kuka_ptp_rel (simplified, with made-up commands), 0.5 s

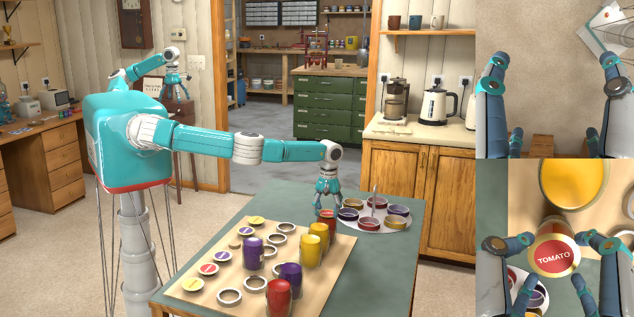R joints 65 60 -68 47 91 -80 -94, 554 -525 958, 0 0 -100, -6 100 0, 66, tips 0 -40 123, 40 0 123, 0 40 123, -40 0 124. L joints 47 92 -16 112 -73 114 -52, 345 439 1204, 0 0 -100, 0 -100 0, 126, tips 0 73 123, 73 0 123, 0 -73 123, -73 0 123. Torso joints 524. Base. Camera -334 -1674 1645, 41 85 -33, 90 -44 -3

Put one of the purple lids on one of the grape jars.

R: PTP_REL {A1 0.27, A2 5.22, A3 1.22, A4 8.43, A5 0.49, A6 -2.44, A7 3.75}
R: GRIP(70.5)
R: SET_index({index_x -0.9, index_y 0.0, index_z -0.3})
L: PTP_REL {A1 -0.06, A2 0.06, A3 0.05, A4 0.06, A5 0.05, A6 -0.04, A7 0.01}
